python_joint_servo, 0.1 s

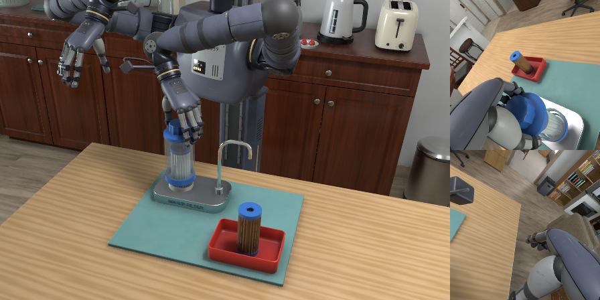R joints 109 36 -76 109 -103 98 -109, 510 -102 310, 0 0 -100, 100 0 0, 96, tips 15 -12 123, 21 106 124, 4 106 125, -13 107 122, -28 104 102. L joints 127 22 -117 111 101 -101 149, 462 143 196, 0 0 -100, -32 -95 0, 71, tips 15 -8 125, 21 -94 126, 4 -93 125, -12 -88 122, -27 -86 110. Torso joints 640. Camera 1267 780 760, -73 -45 -51, -54 84 3
right.servo_j([1.904, 0.622, -1.334, 1.911, -1.794, 1.702, -1.898])
right.gripper.move(0.096)
right.move_thumb(0.015, -0.012, 0.123)
right.move_index(0.021, 0.106, 0.124)
right.move_middle(0.004, 0.106, 0.125)
right.move_ring(-0.013, 0.107, 0.122)
right.move_little(-0.028, 0.104, 0.102)
left.servo_j([2.221, 0.378, -2.041, 1.942, 1.754, -1.758, 2.600])
left.gripper.move(0.071)
left.move_thumb(0.015, -0.008, 0.125)
left.move_index(0.021, -0.094, 0.126)
left.move_middle(0.004, -0.093, 0.125)
left.move_ring(-0.012, -0.088, 0.122)
left.move_little(-0.027, -0.086, 0.110)
torso.move(0.640)

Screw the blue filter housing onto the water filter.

right.servo_j([1.905, 0.623, -1.333, 1.913, -1.793, 1.702, -1.897])
left.servo_j([2.192, 0.363, -2.056, 1.931, 1.759, -1.754, 2.659])
left.gripper.move(0.056)
left.move_thumb(0.017, -0.046, 0.118)
left.move_index(0.021, -0.072, 0.126)
left.move_middle(0.005, -0.074, 0.123)
left.move_little(-0.028, -0.090, 0.109)
